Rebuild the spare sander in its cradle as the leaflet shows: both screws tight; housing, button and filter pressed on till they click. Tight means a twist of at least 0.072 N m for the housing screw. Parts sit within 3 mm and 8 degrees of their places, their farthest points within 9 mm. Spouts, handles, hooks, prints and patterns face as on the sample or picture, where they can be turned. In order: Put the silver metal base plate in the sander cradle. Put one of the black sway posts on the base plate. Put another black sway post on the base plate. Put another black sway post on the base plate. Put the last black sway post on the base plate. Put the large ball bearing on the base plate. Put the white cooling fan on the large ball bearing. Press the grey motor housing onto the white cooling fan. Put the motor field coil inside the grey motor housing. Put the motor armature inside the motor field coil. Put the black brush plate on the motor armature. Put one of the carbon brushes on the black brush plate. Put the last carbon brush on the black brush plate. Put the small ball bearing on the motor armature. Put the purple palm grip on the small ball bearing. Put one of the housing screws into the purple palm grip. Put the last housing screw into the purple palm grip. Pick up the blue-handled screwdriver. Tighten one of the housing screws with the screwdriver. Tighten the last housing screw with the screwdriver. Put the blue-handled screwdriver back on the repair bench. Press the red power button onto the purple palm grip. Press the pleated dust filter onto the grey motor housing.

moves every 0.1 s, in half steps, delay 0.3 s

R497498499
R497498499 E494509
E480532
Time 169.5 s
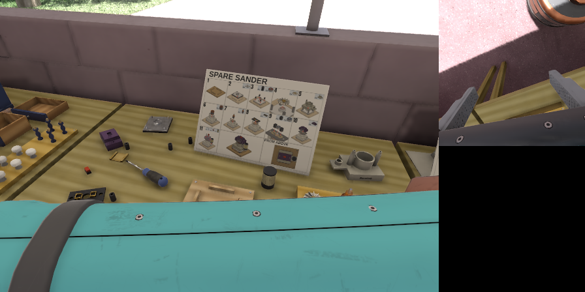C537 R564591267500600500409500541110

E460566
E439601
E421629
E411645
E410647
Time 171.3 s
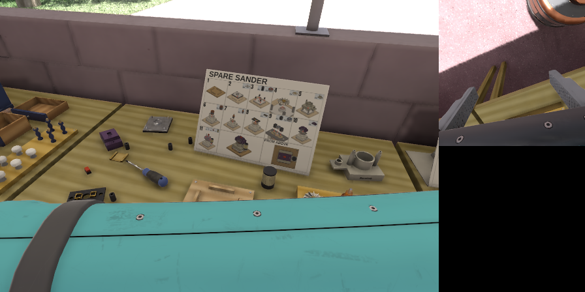C537 R564591267500600500409500541110

R427496620
R414496641
R407498652502498499500
R402496656
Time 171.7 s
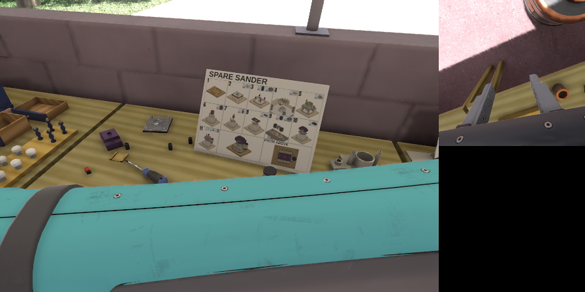C537 R559591277500600500409500541055

R403498658502498499500
R403496659
R403498659
R403498661503498501500
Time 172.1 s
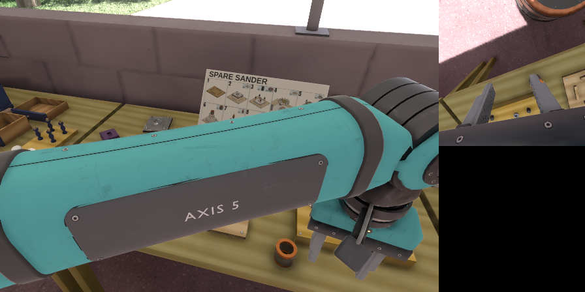C537 R545591300500600499408500540055

R402498659
R403498661503496501500
R402498660
R401496660
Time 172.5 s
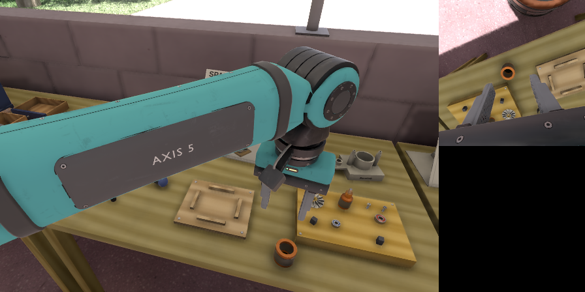C537 R530591325500600499408501539055

R403496660503498501500
R403498660
R405498661503498501500
R405498661
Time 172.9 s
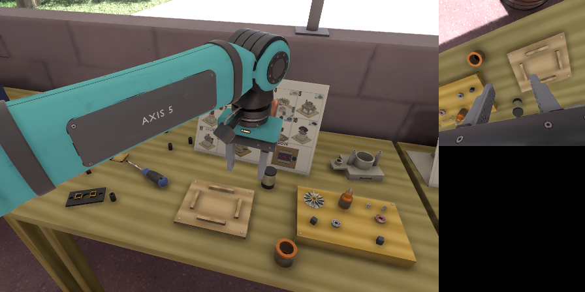C537 R516591350500600499407501537055

R404498660500498500500
R402498661
R402500661501498502500
R403500660503498501500
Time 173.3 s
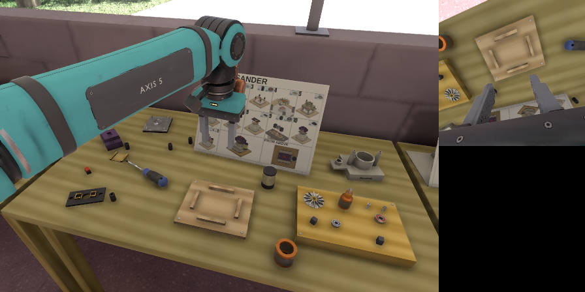C537 R501591375500600500407500537055

R405500659503496501500
R405502660
R405518662
R404538661
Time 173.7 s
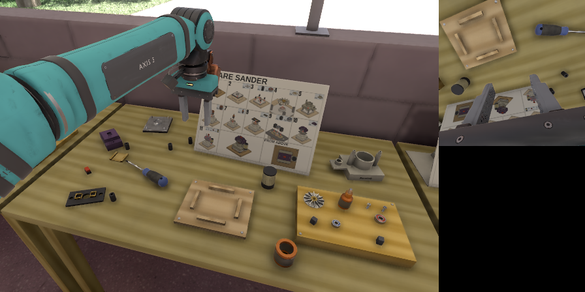C537 R486591400500600499406501535055

R405570660501498502500
R405594660
R405614660
R407624661502498499500
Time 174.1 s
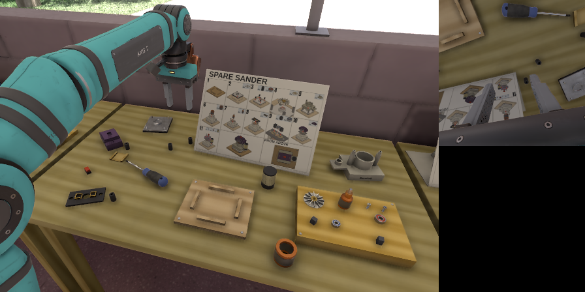C537 R472595425501600499406501534055

R406626661502498499500
R407626658
R412624649501498502500
R421614633
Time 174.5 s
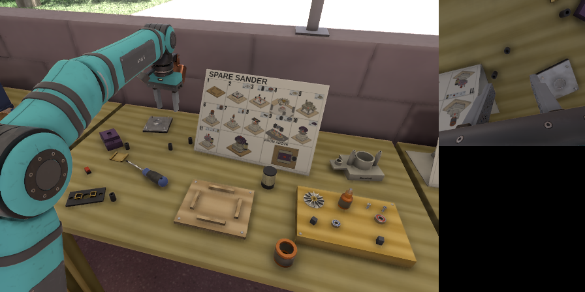C537 R457612450501600499406501533055

R440592603503498501500
R457566574
R477536539
hold
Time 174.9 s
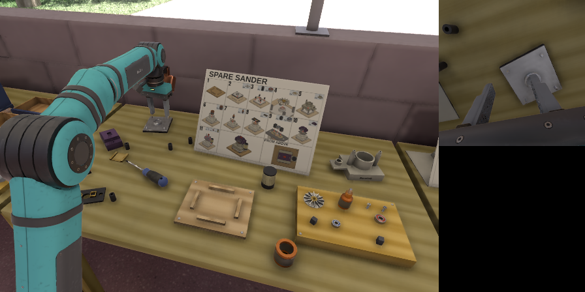C537 R443631473500600499405501532055

hold
hold
hold
R502498499
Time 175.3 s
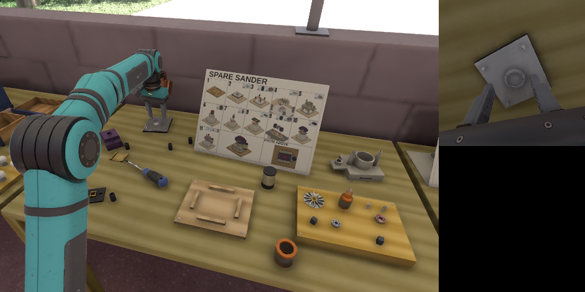C537 R439638480500600500405500532055

hold
R500500500
R499504503
R497508503498500501500
R497510505
R497510503
R498512501
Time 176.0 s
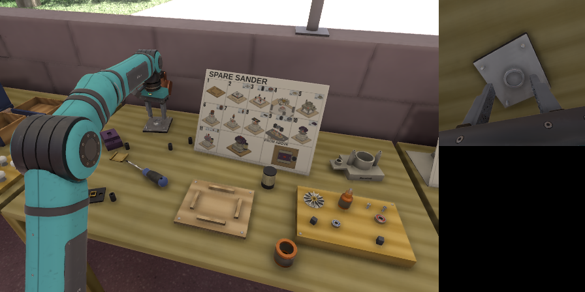C537 R439638480500600500405500532055

R499518498
R501526497
R501526497
R501522497
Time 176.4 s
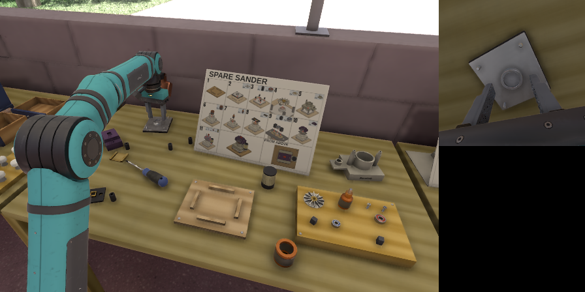C537 R439640481500600499405500532055

hold
R501504497
hold
R501496497501500502460
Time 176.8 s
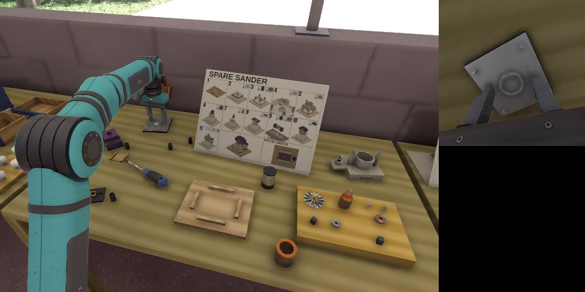C537 R439644481500600499405500532055

R501496497501500502460
R501496497500500500460
R501496497500500500490
R499496498502500499490
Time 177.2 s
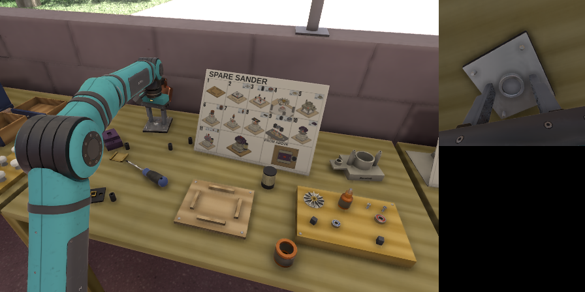C537 R439645481500600499405500532044

R501496497500500500490
hold
R501496497500500500500
hold
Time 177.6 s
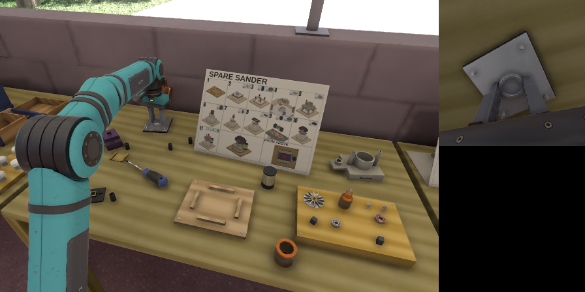C537 R439645481500600499405500532034

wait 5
R501494496
R501492496
hold
hold
hold
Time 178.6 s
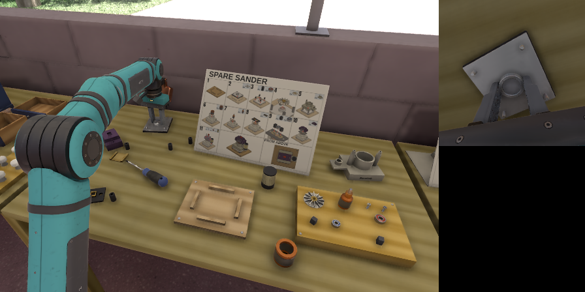C537 R439645481500600499405500532034

R503484497
R504468492500498500500
R513442477500492500500
R525422454500484500500
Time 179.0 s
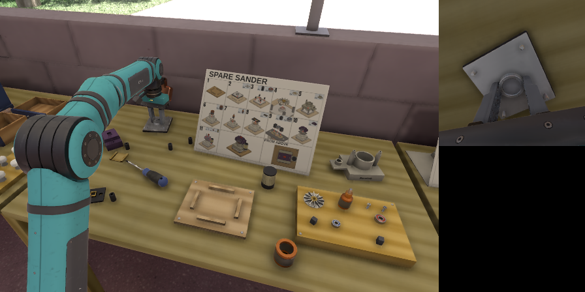C537 R439645481500600499405500532034

R545424423500472500500
R562438392500462500500
R576462369500454500500
R585480354500450500500
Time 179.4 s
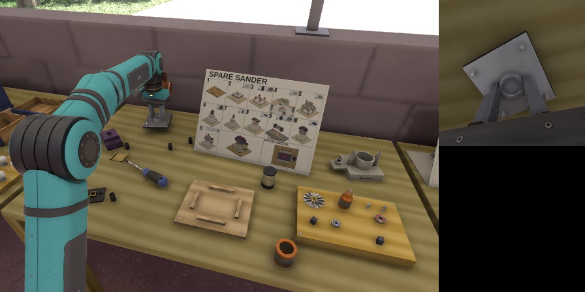C537 R441637477500600499404500527034

R586490347500446500500
R588494344500446500500
R587496343500444500500
R588496343500446500500
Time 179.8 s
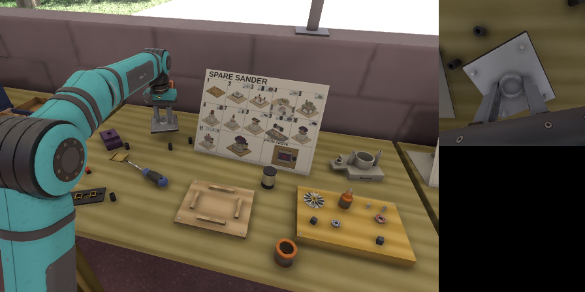C537 R452631458500600500400500503034

R588496344500444500500
R589496344500446500500
R590496344498444499500
R589496344498446499500
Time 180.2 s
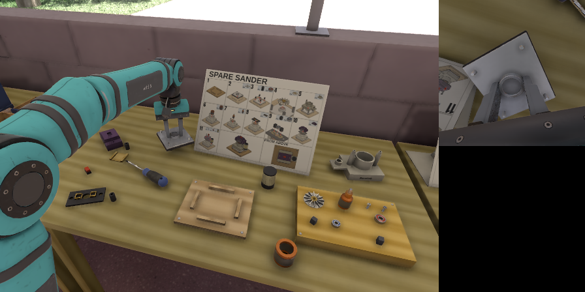C537 R466631434500600500404500473034

R589496343498444499500
R589496343500444500500
R589496345500444500500
R586496348498446499500
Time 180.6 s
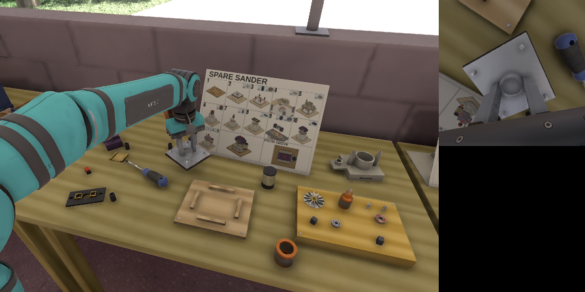C537 R480631410500600500416500446034

R578496361499452499500
R568498381499458499500
R550506411499470498500
R535516442499480498500
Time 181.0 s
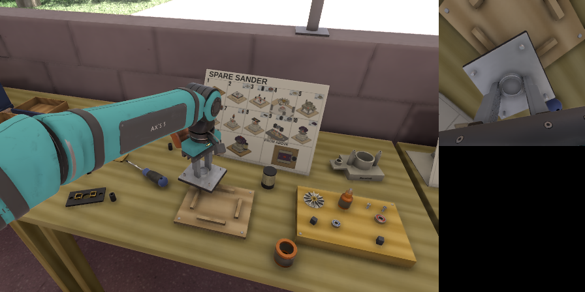C537 R493631386499600500436500423034

R519526469
R508528486499494498500
R501522495
hold
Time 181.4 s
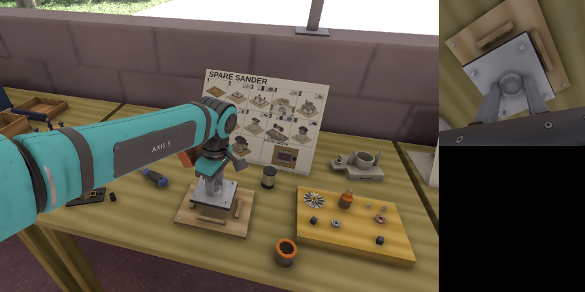C537 R501633372500600500450500414034

hold
hold
hold
hold
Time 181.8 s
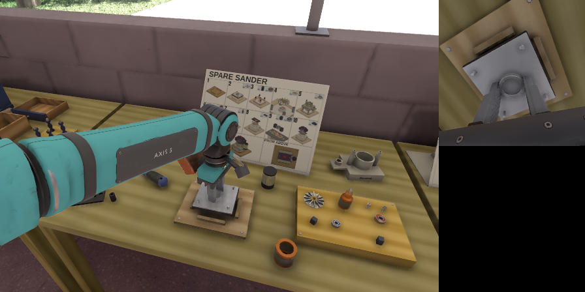C537 R502637371500600500451500413034

hold
R497498499
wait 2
R499500498
R502504495
R502508495501500502500
R502510495
R500512496
R501514497
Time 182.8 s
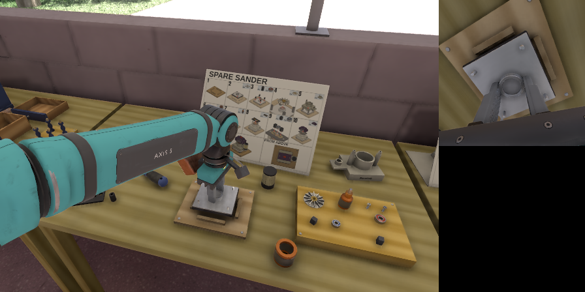C537 R502637371500600500451500413034

R499514498
R499514498
R499514498
R499514498
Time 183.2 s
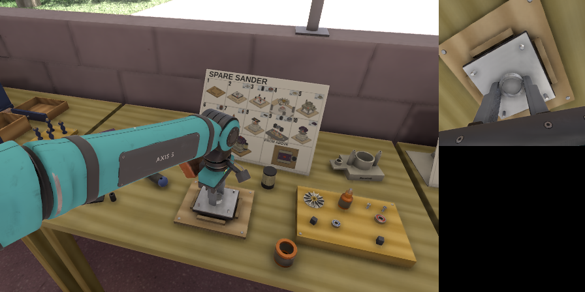C537 R502640370499600500451500413034

hold
hold
hold
R499502498500500500510
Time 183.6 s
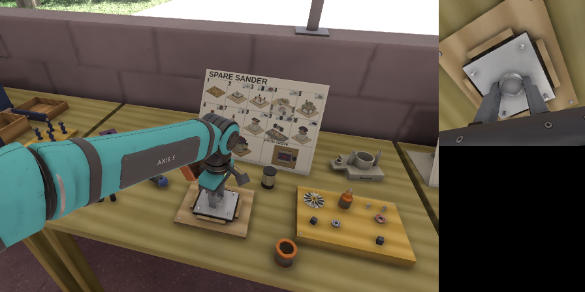C537 R502642370499600500451500413034

R499502498500500500508
hold
hold
R499498498
R499488498
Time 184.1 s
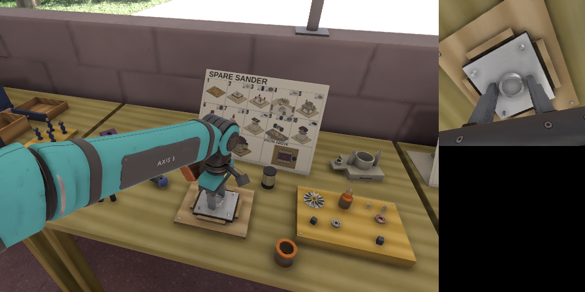C537 R502642370500600500451500413043

R498474501
R493452508
R484436520
R468442545
R450458574
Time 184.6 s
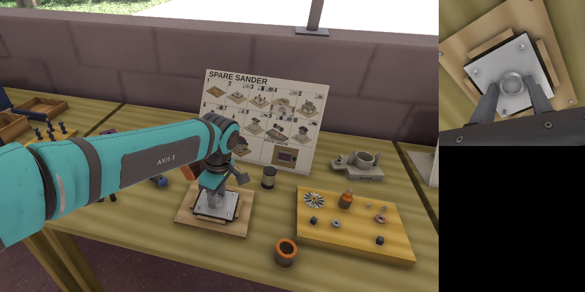C537 R502641370499600500451500413042

R430478605
R415490627500500500494
R407496641
R403498646
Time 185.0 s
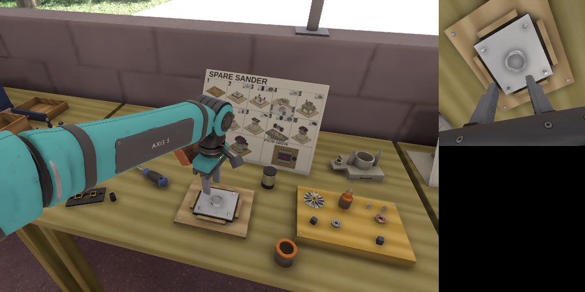C537 R498633378500600500451500413042

R400498650
R400498650
R400498650
R402500649
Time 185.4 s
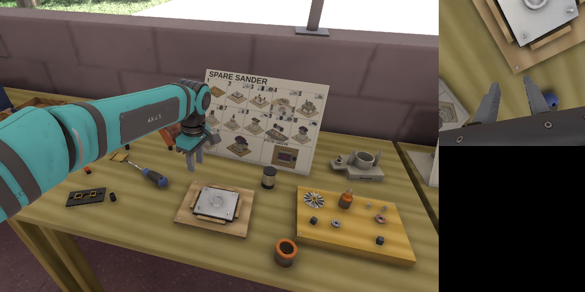C537 R484632399500600499451499413036

R408506639
R418512624
R436520595
R456524566
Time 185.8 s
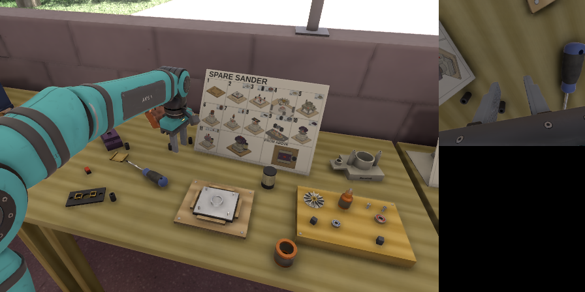C537 R467632426500600499451499413036

R477520536
hold
hold
hold
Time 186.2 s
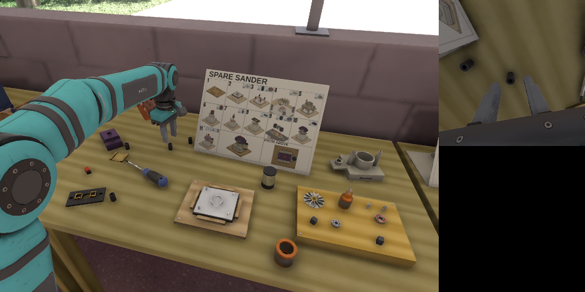C537 R459635438500600499451499413036

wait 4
R503496496
hold
hold
hold
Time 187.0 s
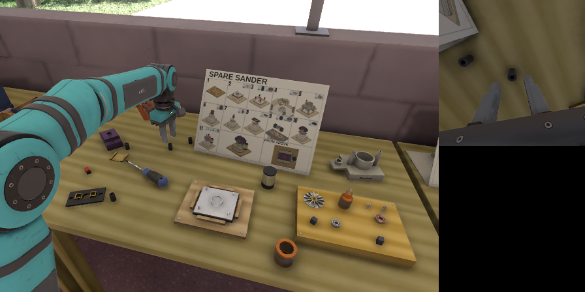C537 R458637439500600500451500413036

R499498498
hold
R499504498
R500514496
R500520496499500498500
R500522496
R501524497
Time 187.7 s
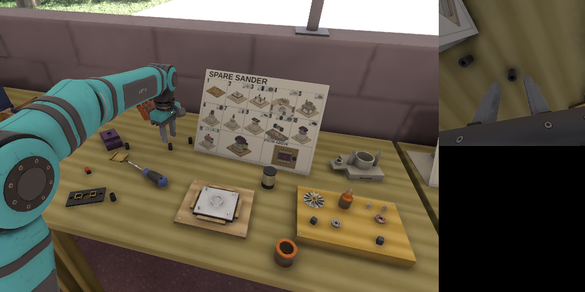C537 R458637439500600500451500413036

R501532497
R501534497
R501530497
R499520498
